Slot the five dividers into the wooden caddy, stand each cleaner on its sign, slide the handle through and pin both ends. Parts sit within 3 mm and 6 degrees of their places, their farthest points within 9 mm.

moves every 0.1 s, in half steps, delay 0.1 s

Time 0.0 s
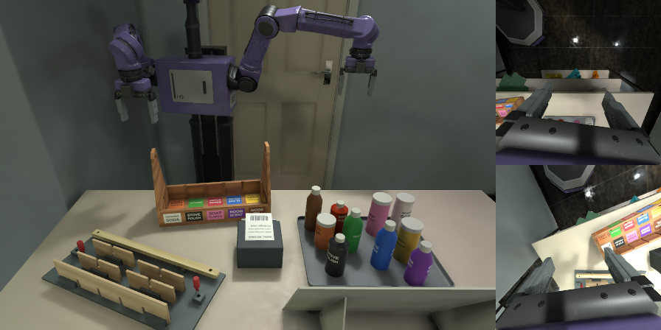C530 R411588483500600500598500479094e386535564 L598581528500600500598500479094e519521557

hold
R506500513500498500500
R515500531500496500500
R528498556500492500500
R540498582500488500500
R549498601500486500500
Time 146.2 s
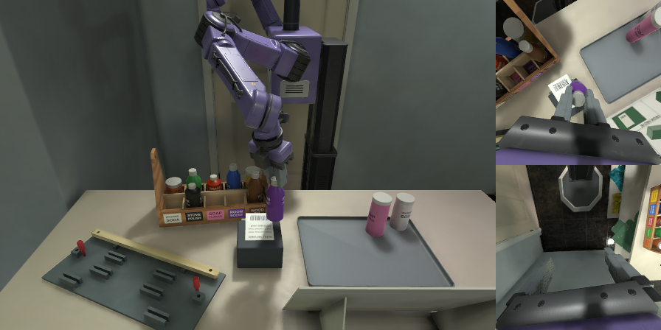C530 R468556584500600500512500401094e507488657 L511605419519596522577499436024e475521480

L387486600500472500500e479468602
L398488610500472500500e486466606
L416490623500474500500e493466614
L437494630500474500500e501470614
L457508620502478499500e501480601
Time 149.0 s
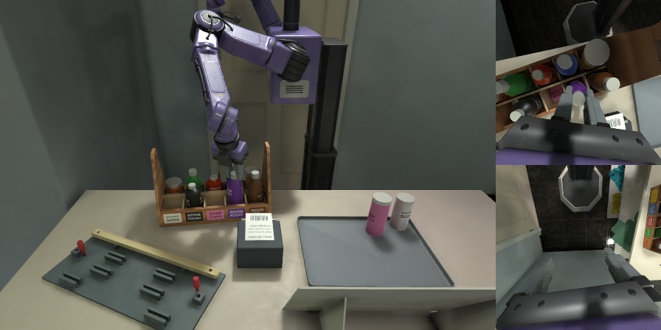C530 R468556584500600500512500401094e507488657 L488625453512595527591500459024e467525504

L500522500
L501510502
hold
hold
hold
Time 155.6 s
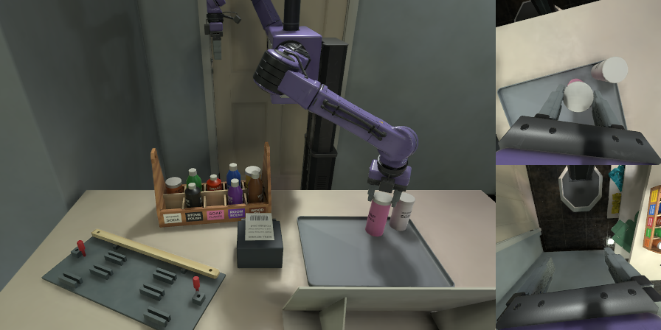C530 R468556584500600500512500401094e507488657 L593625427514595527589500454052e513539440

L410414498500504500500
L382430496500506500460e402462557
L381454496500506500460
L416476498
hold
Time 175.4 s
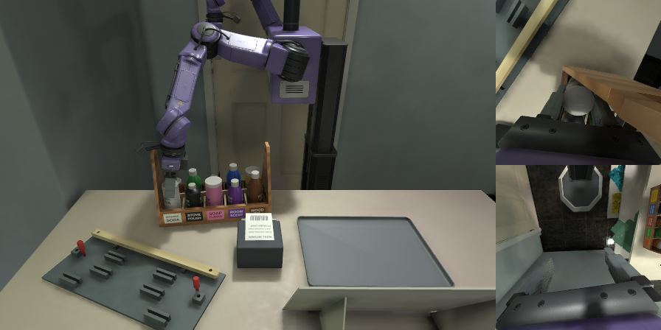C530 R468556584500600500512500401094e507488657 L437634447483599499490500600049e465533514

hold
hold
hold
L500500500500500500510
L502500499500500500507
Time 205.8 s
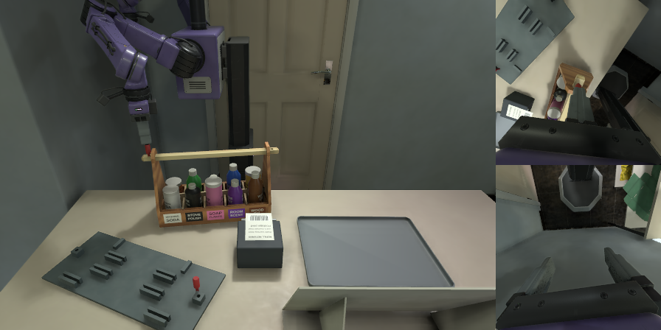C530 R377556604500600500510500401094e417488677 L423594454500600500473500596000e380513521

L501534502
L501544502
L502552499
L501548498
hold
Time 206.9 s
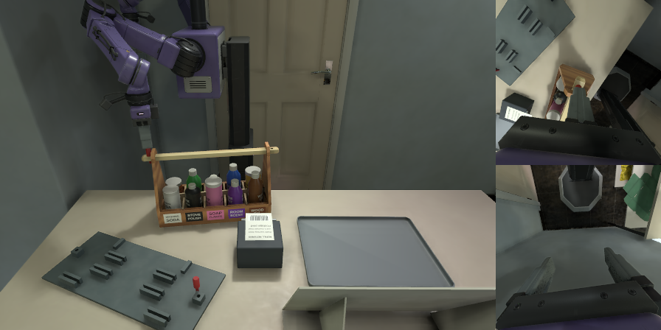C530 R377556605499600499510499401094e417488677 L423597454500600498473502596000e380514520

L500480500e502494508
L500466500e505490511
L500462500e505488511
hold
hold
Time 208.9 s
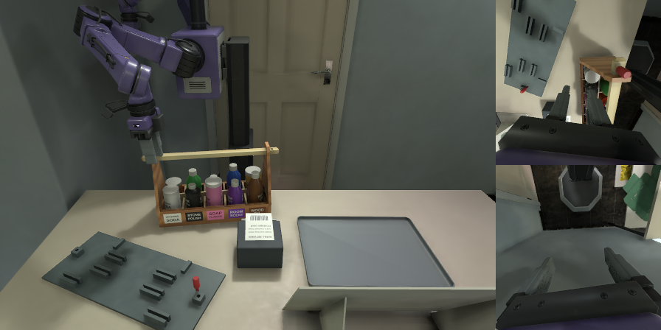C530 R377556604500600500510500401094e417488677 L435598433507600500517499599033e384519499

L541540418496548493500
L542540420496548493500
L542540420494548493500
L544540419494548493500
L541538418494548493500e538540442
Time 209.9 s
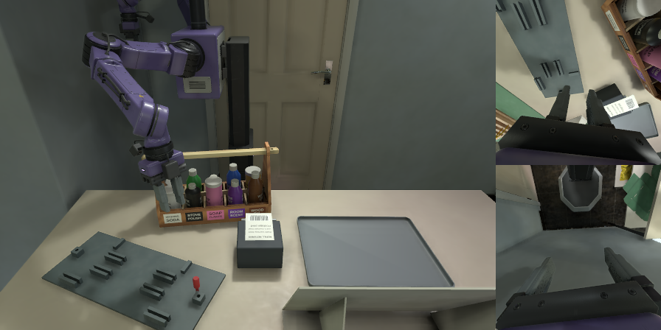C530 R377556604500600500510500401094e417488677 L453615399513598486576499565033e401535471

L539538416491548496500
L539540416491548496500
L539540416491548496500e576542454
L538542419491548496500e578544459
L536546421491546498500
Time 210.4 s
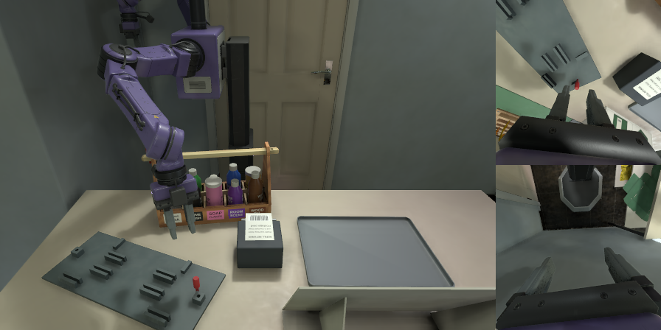C530 R377556604500600500510500401094e417488677 L461623383510597478593499537033e415543461

L532552429491542498500
L526556443492534500500
L516552462494522500500
L507544479
L502528491
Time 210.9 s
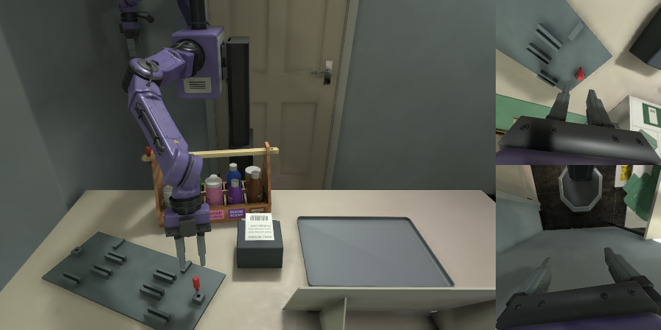C530 R377556604500600500510500401094e417488677 L466632371504596472599500514033e429549457

hold
hold
hold
hold
L500514500498500501500
L499528498
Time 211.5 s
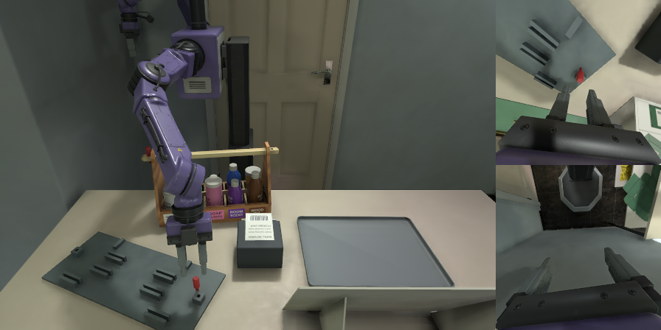C530 R377556604500600500510500401094e417488677 L466636370504596471599500513033e432550456

L499544498
L501550498
L500552500
L500548500
L500532500
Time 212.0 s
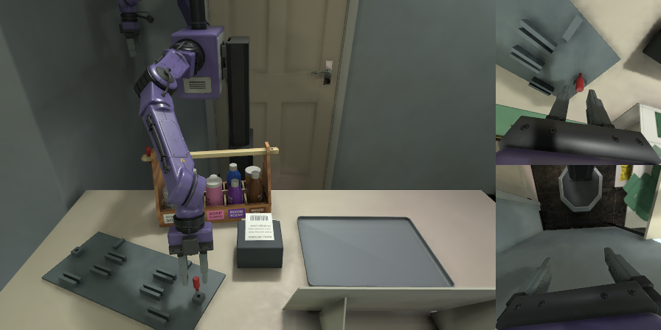C530 R377556604500600500510500401094e417488677 L466645370504596471599500513033e439553456

hold
L500506500
hold
hold
hold
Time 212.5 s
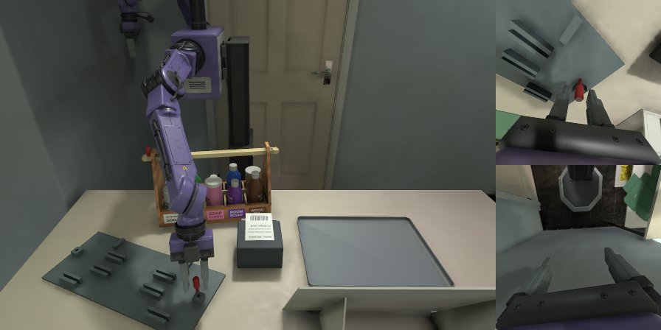C530 R377556604500600500510500401094e417488677 L466648370504595470599500513033e441554456

L500500500500500500467
hold
hold
hold
L500494500
L500474500
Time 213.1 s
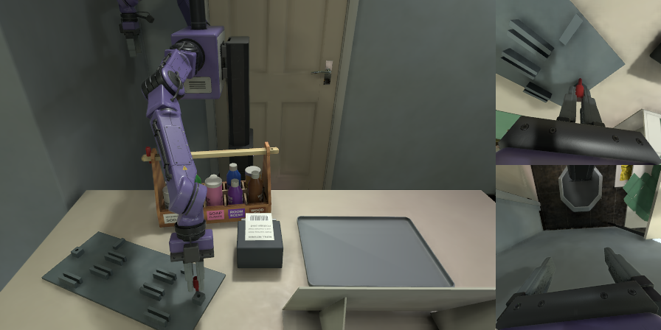C530 R377556604500600500510500401094e417488677 L466648370504595470599500513014e441554456

L504450505500498500500
L521430523500490500500
L543416542500476500500
L564412559500464500500
L580416571498456501500
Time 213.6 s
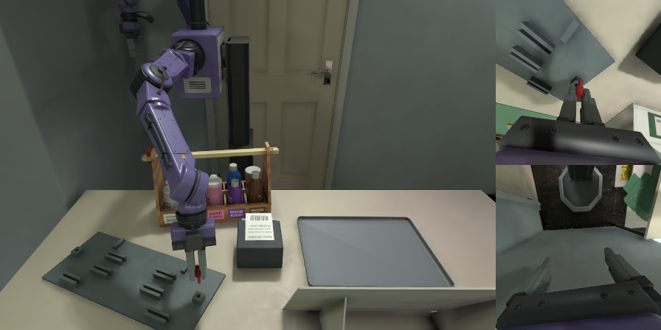C530 R377556604500600500510500401094e417488677 L470638374506596471598500520014e428549457

L589424579498452501500
L590432585500452500500
L589438587500450500500
L587440588500450500500
L582442591500450500500
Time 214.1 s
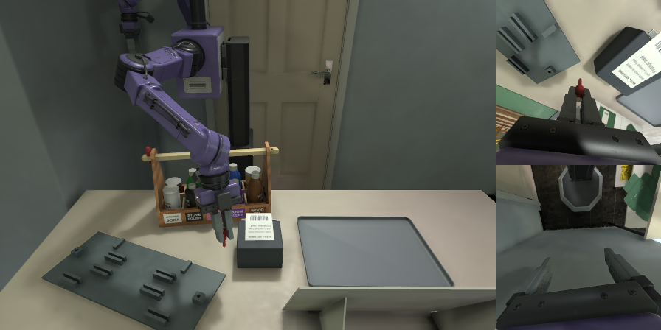C530 R377556604500600500510500401094e417488677 L487623390515595473587501550014e421544459

L576444595502450499500
L569444599502450501500
L566444602502450499500
L561444606502450499500e485494506
L553444608500450500500
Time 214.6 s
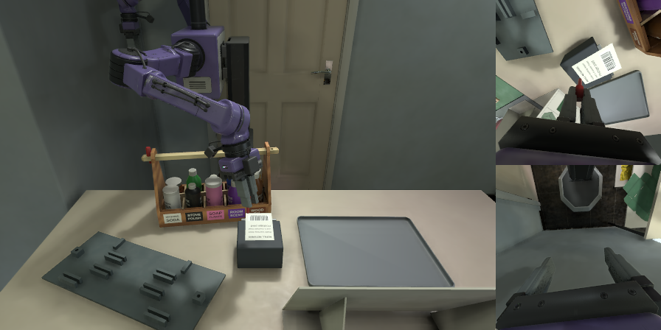C530 R377556604500600500510500401094e417488677 L501612409522595480565501576014e418541461

L550442611502450499500
L546444612500450500500
L542442613502452499500
L541444615500452500500
L537444616502450501500
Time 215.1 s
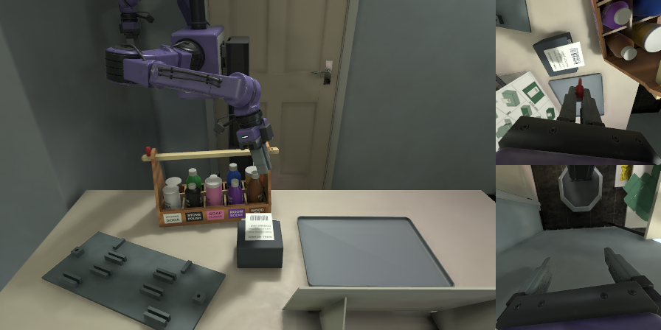C530 R377556604500600500510500401094e417488677 L511600430528595488536501593014e415539462

L535444619502450501500
L531446620502450501500e509504495
L528452617500452500500
L525470603500458500500
L520490586500464500500
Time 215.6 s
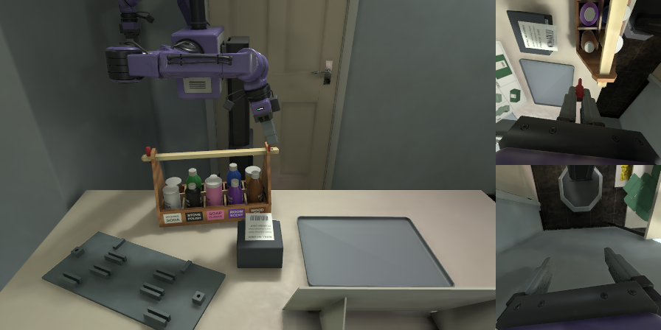C530 R377556604500600500510500401094e417488677 L517590454530595498503501600014e417539461

L514512556502476499500
L506526529
hold
L499514504
hold
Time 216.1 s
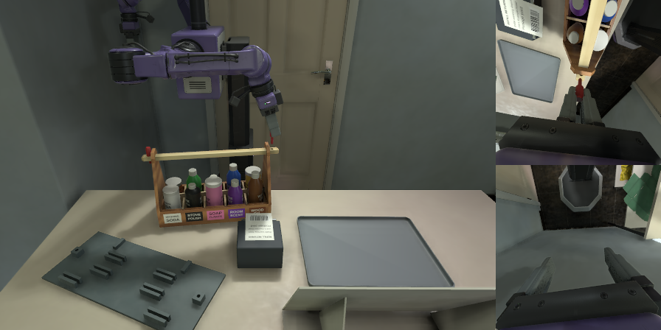C530 R377556604500600500510500401094e417488677 L519592463530595503490500600014e419540460

hold
hold
hold
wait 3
L502506499
L502514499
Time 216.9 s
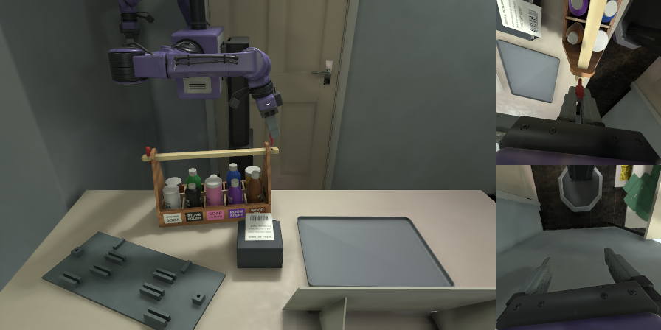C530 R377556604500600500510500401094e417488677 L519592463530595503490500600014e419540460

L502520499
L502520499
L500524500
L501528502
L501532502
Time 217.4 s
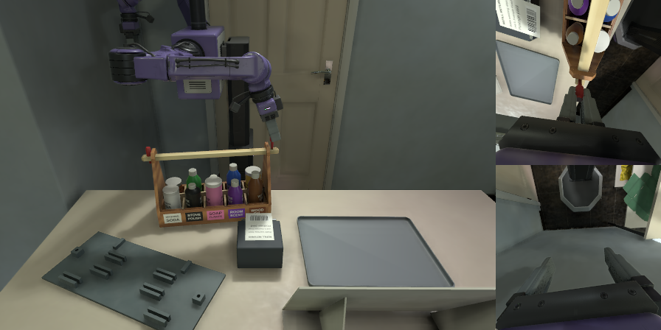C530 R377556604500600500510500401094e417488677 L519596463530595503490500600014e419540460

L500538500
L500548500
L499554498
L499550498
hold
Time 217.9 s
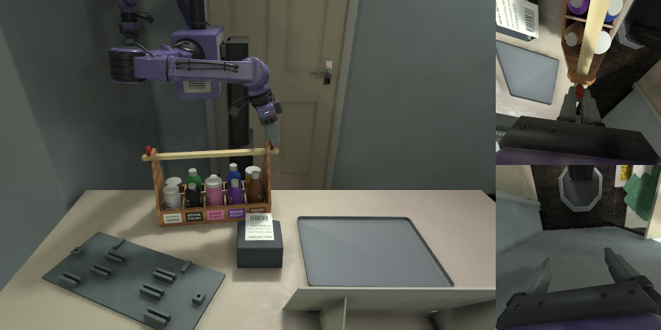C530 R377556605500600499510499401094e417488677 L519600463531595501490502600014e419540460

hold
hold
hold
L499514498501500502500
L499504498500500500500
L499502498
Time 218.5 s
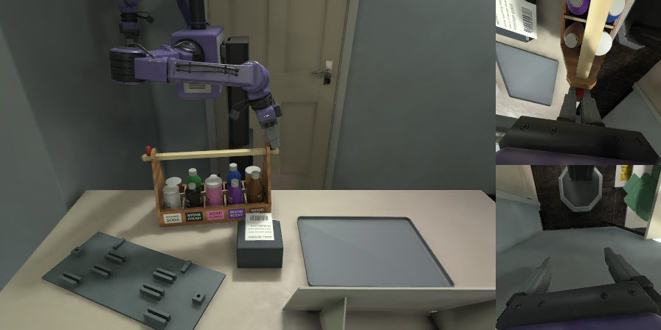C530 R377556605500600499510499401094e417488677 L519601463531595502490502600014e419540460

hold
hold
hold
hold
L499502498500500500519
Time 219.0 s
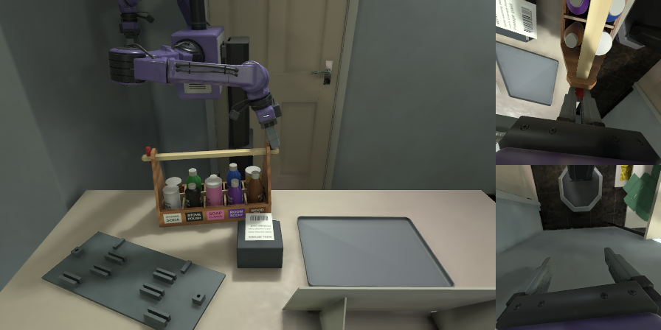C530 R377556604500600500510500401094e417488677 L519601463531595502490501600014e419540460

hold
L500500500
hold
L501486502
L500466500
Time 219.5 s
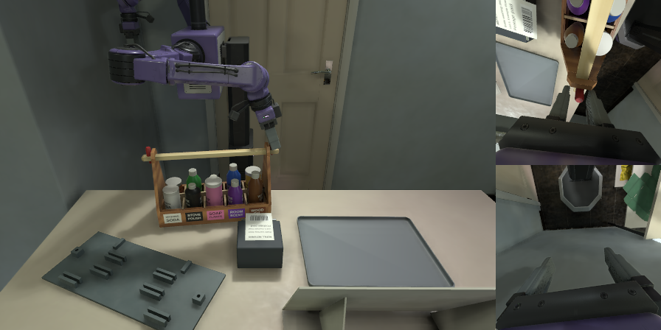C530 R377556604500600500510500401094e417488677 L519601463531595502490501600033e418540460

L500452500500498506500
L498446499498492515500
L494458500498488523500
L492478500496484530500
L492496500497482534500
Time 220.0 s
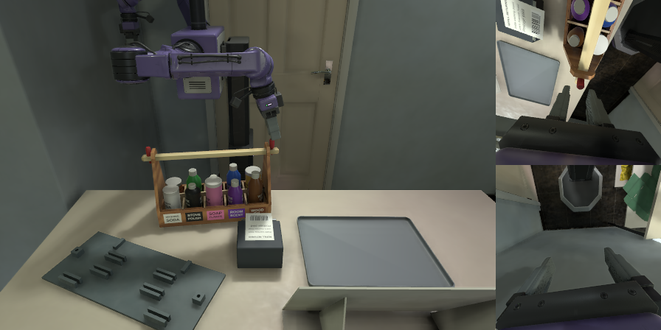C530 R377556604500600500510500401094e417488677 L518593463524597502486501599033e421539460

L492506500495480535500
L493510498496484530500
L494516500496486524500
L496514499497490518500
L496510501
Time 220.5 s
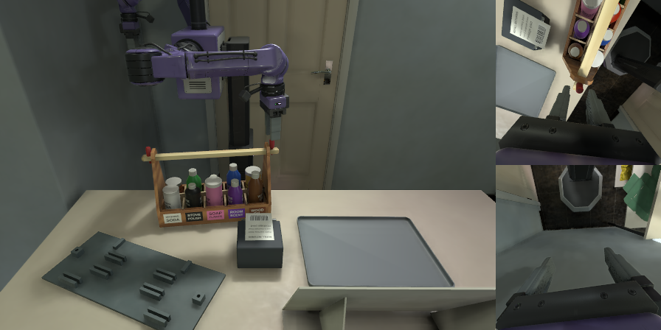C530 R377556604500600500510500401094e417488677 L517594462502600501474500597033e432540457

hold
hold
hold
L500500500500500500467
hold
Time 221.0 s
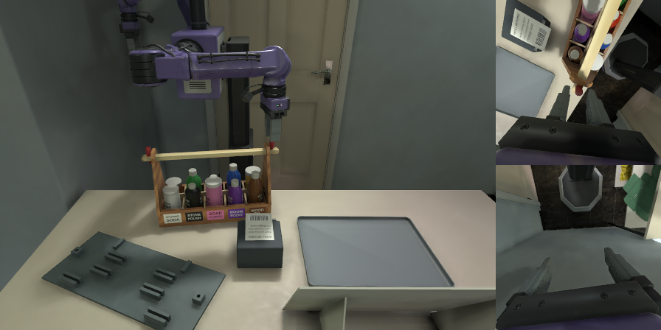C530 R377556604500600500510500401094e417488677 L517595463500600500473500596012e433540457

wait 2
L500502500
L500508500
L498518501
L498524501
L498530501
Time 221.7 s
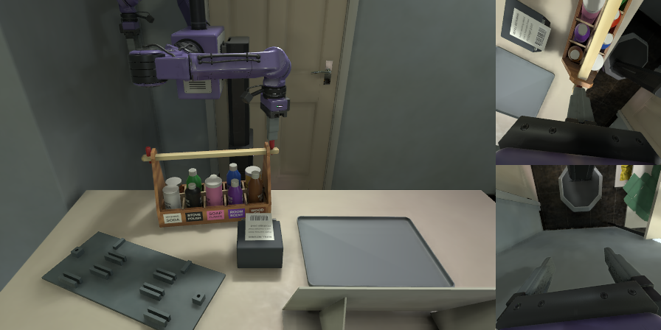C530 R377556604500600500510500401094e417488677 L517596462500600500473500596000e433540457

L498540501
L498546501
L498546499
hold
hold
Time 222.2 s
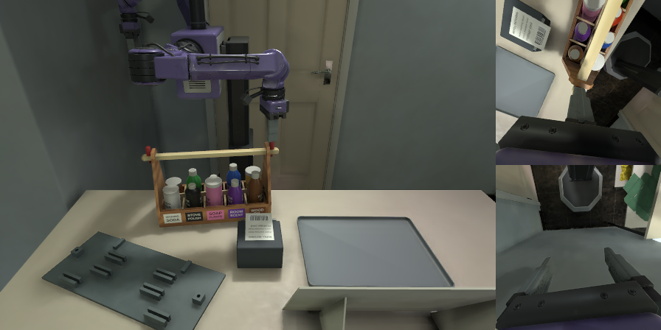C530 R377556605500600499510499401094e417488677 L517597463502600499473502596000e433540457

hold
L498518499
L498500499
L499482498
L499466498
L500464500
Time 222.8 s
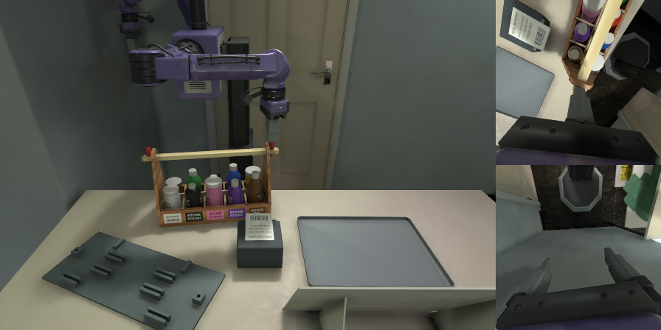C530 R377556604500600500510500401094e417488677 L517596462500600500473500596000e433540457

L499474502
hold
hold
hold
hold
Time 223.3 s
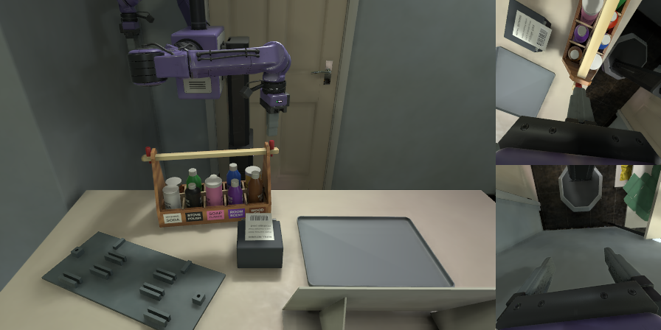C530 R377556604500600500510500401094e417488677 L516592463500600500473500596000e433540457

L491480507500500500540
L486460516500500500540
L476432525500500500532
L469416529
L465406533
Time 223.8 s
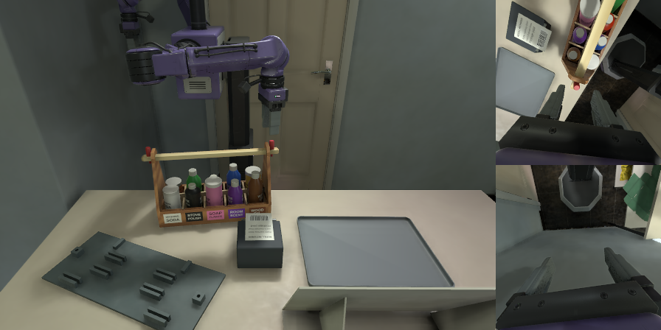C530 R377556604500600500510500401094e417488677 L514586465500600500473500596050e430538457

L463404531e487496504
L468416528e490504501
L475434523500500500500e494506500
L486458516
hold
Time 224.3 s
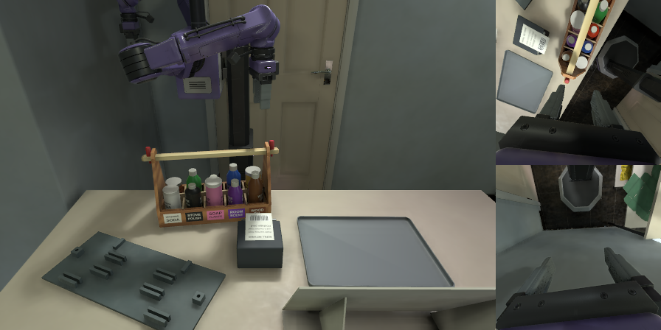C530 R377556604500600500510500401094e417488677 L508569470501600500473500596050e428538458

L497492503
hold
hold
hold
hold
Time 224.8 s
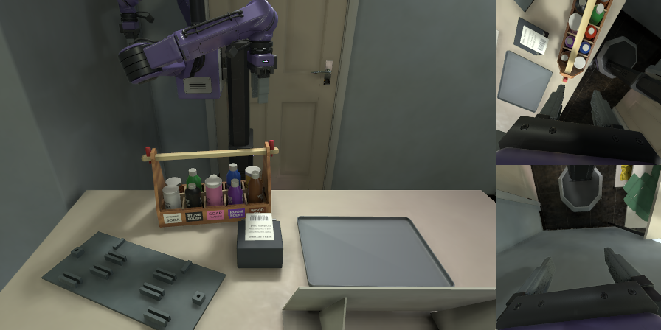C530 R377556604500600500510500401094e417488677 L507567471500600500473500596050e428538458

hold
hold
hold
hold
hold
